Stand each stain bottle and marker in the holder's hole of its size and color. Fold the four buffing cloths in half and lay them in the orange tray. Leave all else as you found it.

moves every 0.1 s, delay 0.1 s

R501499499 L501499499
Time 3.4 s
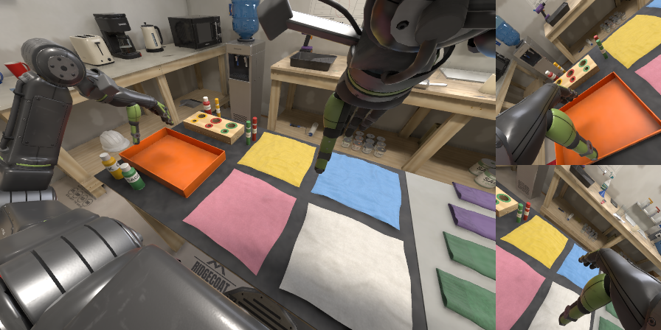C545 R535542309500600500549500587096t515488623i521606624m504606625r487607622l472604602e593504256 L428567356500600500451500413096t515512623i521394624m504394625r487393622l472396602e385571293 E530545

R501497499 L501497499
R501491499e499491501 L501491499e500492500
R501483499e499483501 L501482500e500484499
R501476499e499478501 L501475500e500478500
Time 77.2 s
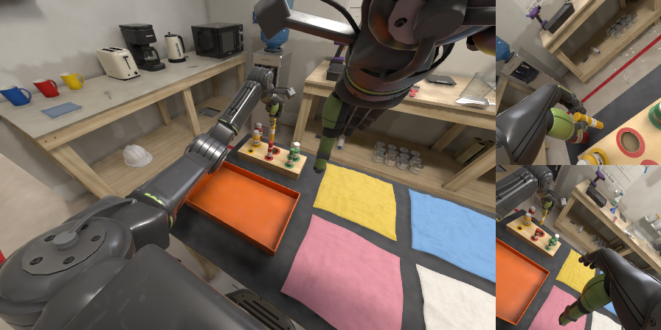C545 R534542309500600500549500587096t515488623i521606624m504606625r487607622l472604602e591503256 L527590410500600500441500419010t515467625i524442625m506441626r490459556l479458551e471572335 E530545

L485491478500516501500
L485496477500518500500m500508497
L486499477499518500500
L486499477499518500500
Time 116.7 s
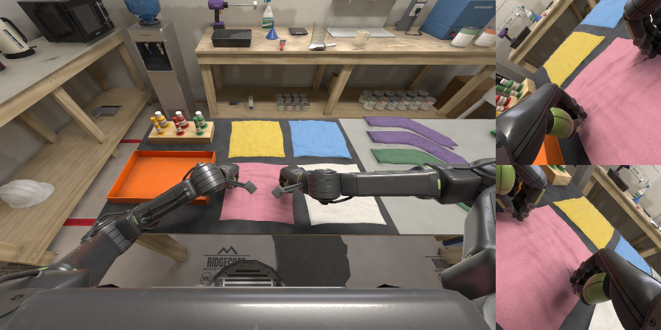C552 R533629327499600501476499597000t513541622i523551625m503551625r487551622l473553609e613562290 L486629329500600501476501403000t513458622i522449626m503450626r487449622l472448610e413609278 E500552

Rt505531483i498483492m502491495
R499499499t506536478i497479489m502489494
Rt506527483i499484491m501492495r500501500l499501500 Lt501500501i501500500m500499500r500499500l500498500
Rt504506497i504499500m500506501r499514504l497512502 Lt500514504i503485503m499487503r499486503l497487502
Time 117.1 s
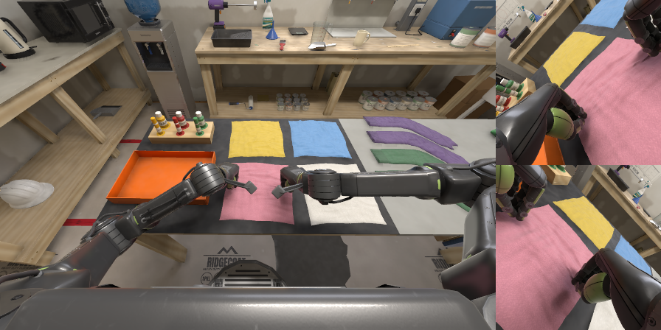C552 R533629327499600501476499597000t511548620i518549625m502551625r487551622l473553609e613562290 L486629329500600501476501403000t513459622i522450626m503450626r487449622l472448610e413609278 E500552

Rt501469506i504535505m500533505r498539504l496536500 Lt500538503i503462503m500460503r499463504l497465500
Rt501442503i503553500m499549503r498544501l498544495 Lt501549500i502448499m500450500r500451500l500454494
Rt501443502i502547498m500546499r501538497l502532493 L499499499500499500500t501540497i499461498m502462498l502467493
R499500500t502462496i500529494m502526496l503515494 Li497474494m501480496r502481497
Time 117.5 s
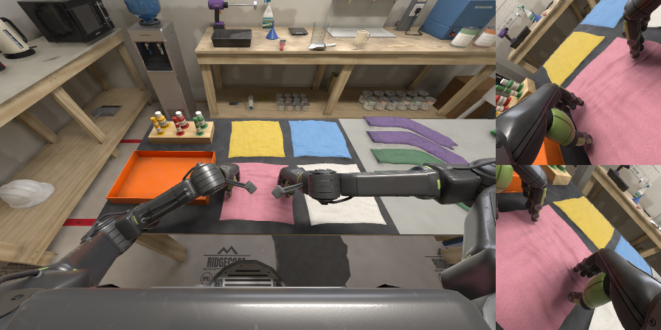C552 R533629327499600501476499597063t511510626i522588629m501589630r485590625l469592608e613562290 L486629329500600501476501403075t514499626i525410628m503407629r486408625l469408608e413609278 E500552

R499500500500501499500t502485497i500514496m503511497r502511497l502509495 L500500500i497490497m501491498r501491497l502492496
Rr501505498l501506497 Lt501502499i497495498m500496498
R499499499500501500500t501499500i500502499 L499500499500499500500
Rt501501500 L499499499t501500500i499500500
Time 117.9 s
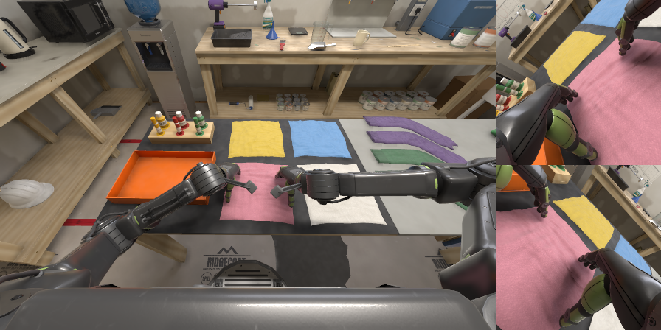C552 R533630327500600501477499597096t513486622i522607624m504606626r487606622l471604602e612563290 L486629329500600501477501403096t515512623i521394624m504394625r488394622l472397603e413609278 E500552

R499499500i499500500m500500499
Rt501501500 L500499500
R499499500500501500500i499499500 L500500500500499500500
Rt501501501
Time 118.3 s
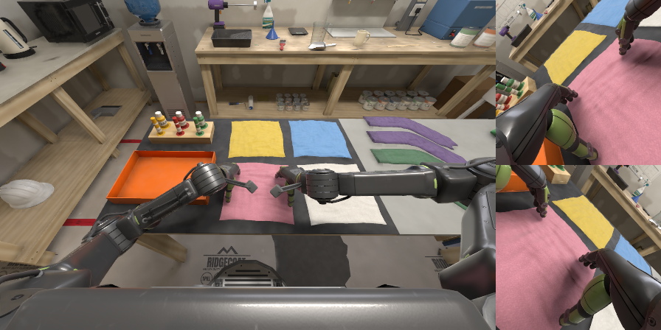C552 R533630327500600501477499597096t515487622i521607624m504606625r487607621l472604602e612563290 L486629330500600501478501402096t515512623i521394624m504394625r488393621l472397603e413609278 E500552

hold
R499500499501501500500 L499499499
L499499499500499500500
hold
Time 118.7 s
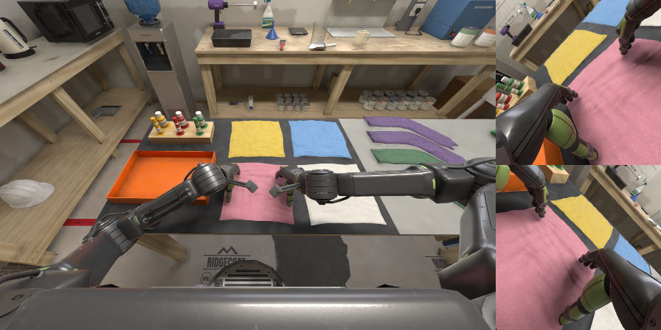C552 R532630327500600501479499598096t515488623i521605624m504606625r487607621l472604602e612563291 L485630330500600501479501402096t515512623i521394624m504394625r488393621l472397603e414609278 E500552

R500499500
R500499500500501500500 L500500500
R499499500 L500500500500499500500
hold
